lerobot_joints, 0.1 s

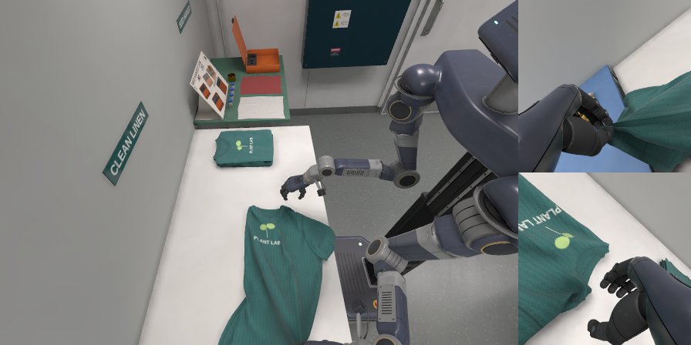R joints 48 -17 -43 102 -7 -51 -8, 423 -165 96, 4 0 -100, 100 -1 4, 49, tips 15 15 124, 21 79 125, 4 79 125, -13 79 122, -27 81 110. L joints -9 21 68 102 24 -84 -59, 452 412 224, 24 0 -97, -97 1 -24, 0, tips 16 -45 122, 20 -60 126, 4 -57 125, -13 -53 122, -27 -54 109. Torso joints 744. Base. Camera 539 427 1030, 4 -62 -78, -100 1 -5
{"right_j1.pos": 48.3, "right_j2.pos": -17.0, "right_j3.pos": -43.3, "right_j4.pos": 102.2, "right_j5.pos": -6.8, "right_j6.pos": -50.5, "right_j7.pos": -7.5, "right_grip.pos": 51, "right_thumb_x.pos": 15.1, "right_thumb_y.pos": 14.8, "right_thumb_z.pos": 124.1, "right_index_x.pos": 21.1, "right_index_y.pos": 78.8, "right_index_z.pos": 125.0, "right_middle_x.pos": 3.6, "right_middle_y.pos": 79.4, "right_middle_z.pos": 125.2, "right_ring_x.pos": -12.8, "right_ring_y.pos": 79.2, "right_ring_z.pos": 121.9, "right_little_x.pos": -27.4, "right_little_y.pos": 81.5, "right_little_z.pos": 109.7, "left_j1.pos": -9.4, "left_j2.pos": 21.0, "left_j3.pos": 67.8, "left_j4.pos": 102.3, "left_j5.pos": 24.2, "left_j6.pos": -83.9, "left_j7.pos": -59.0, "left_grip.pos": 0, "left_thumb_x.pos": 15.9, "left_thumb_y.pos": -45.3, "left_thumb_z.pos": 121.8, "left_index_x.pos": 19.7, "left_index_y.pos": -59.6, "left_index_z.pos": 125.7, "left_middle_x.pos": 4.2, "left_middle_y.pos": -57.3, "left_middle_z.pos": 124.5, "left_ring_x.pos": -12.7, "left_ring_y.pos": -53.2, "left_ring_z.pos": 121.5, "left_little_x.pos": -27.3, "left_little_y.pos": -54.4, "left_little_z.pos": 109.3, "t1.pos": 743.7, "forward.pos": 0.0, "left.pos": 0.0, "turn_left.pos": 0.0}

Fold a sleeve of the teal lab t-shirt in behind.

{"right_j1.pos": 47.9, "right_j2.pos": -17.9, "right_j3.pos": -43.9, "right_j4.pos": 100.0, "right_j5.pos": -8.5, "right_j6.pos": -47.7, "right_j7.pos": -6.0, "right_grip.pos": 52, "right_thumb_x.pos": 15.5, "right_thumb_y.pos": 15.3, "right_thumb_z.pos": 124.1, "right_index_x.pos": 21.1, "right_index_y.pos": 79.0, "right_index_z.pos": 125.0, "right_middle_x.pos": 3.6, "right_middle_y.pos": 79.1, "right_middle_z.pos": 125.1, "right_ring_x.pos": -12.8, "right_ring_y.pos": 78.7, "right_ring_z.pos": 122.0, "right_little_x.pos": -27.3, "right_little_y.pos": 81.2, "right_little_z.pos": 109.7, "left_j1.pos": -9.3, "left_j2.pos": 21.1, "left_j3.pos": 67.8, "left_j4.pos": 102.3, "left_j5.pos": 24.2, "left_j6.pos": -83.9, "left_j7.pos": -59.0, "left_grip.pos": 0, "left_thumb_x.pos": 18.8, "left_thumb_y.pos": -66.9, "left_thumb_z.pos": 110.7, "left_index_x.pos": 19.6, "left_index_y.pos": -41.2, "left_index_z.pos": 118.5, "left_middle_x.pos": 4.7, "left_middle_y.pos": -51.6, "left_middle_z.pos": 122.1, "left_ring_x.pos": -12.7, "left_ring_y.pos": -54.1, "left_ring_z.pos": 121.6, "left_little_x.pos": -27.2, "left_little_y.pos": -54.4, "left_little_z.pos": 109.3, "t1.pos": 743.7, "forward.pos": 0.0, "left.pos": 0.0, "turn_left.pos": 0.0}
